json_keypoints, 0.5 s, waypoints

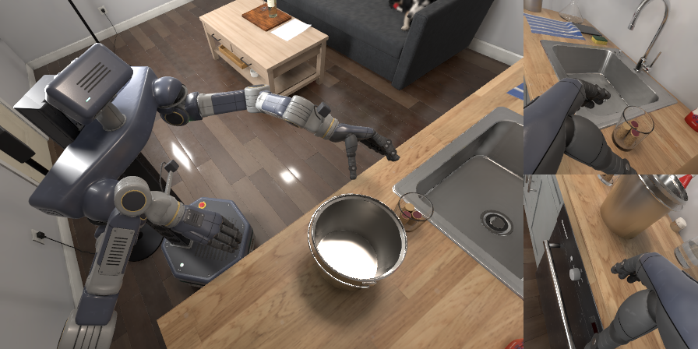R 363 -227 101, 0 0 -100, 100 0 0, 96, tips 15 -12 123, 21 106 124, 4 106 125, -13 107 122, -28 104 102. L 743 -13 153, 48 -70 -52, -85 -52 -8, 96, tips 15 12 123, 21 -106 124, 4 -106 125, -13 -107 122, -28 -104 102. Camera 609 -433 728, -21 52 -83, 97 19 -13
{"right": {"points": [363.1, -227.1, 220.5, 305.0, -227.2, 100.6, 421.0, -227.1, 100.4], "thumb": [14.9, -12.0, 123.1], "index": [21.1, 105.6, 124.2], "middle": [3.9, 106.3, 125.3], "ring": [-12.6, 106.7, 121.6], "little": [-28.2, 104.3, 102.2]}, "left": {"points": [685.0, 71.2, 215.2, 694.0, -43.8, 148.5, 792.4, 17.0, 157.7], "thumb": [15.1, 12.0, 123.1], "index": [21.1, -105.7, 124.2], "middle": [4.0, -106.2, 125.3], "ring": [-12.5, -106.9, 121.5], "little": [-28.1, -104.4, 102.2]}}

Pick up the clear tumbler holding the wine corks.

{"right": {"points": [362.8, -226.9, 220.8, 304.7, -227.0, 100.9, 420.7, -226.9, 100.7]}, "left": {"points": [731.0, 42.1, 174.7, 760.8, -83.7, 142.3, 849.8, -9.3, 143.0]}}
